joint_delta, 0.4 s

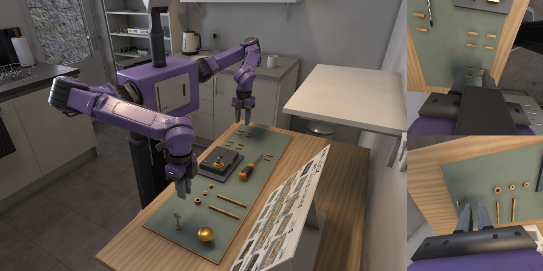R joints 137 51 36 99 -39 -87 44, 513 -318 124, 0 0 -100, -21 98 0, 16. L joints 131 62 55 135 -47 -95 12, 364 203 117, 0 0 -100, -99 -14 0, 37. Torso joints 735. Base. Camera 983 -720 679, -59 63 -50, 74 67 -3

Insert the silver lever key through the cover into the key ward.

R476524483446482506432500 L500500500500500499500500 B500500500
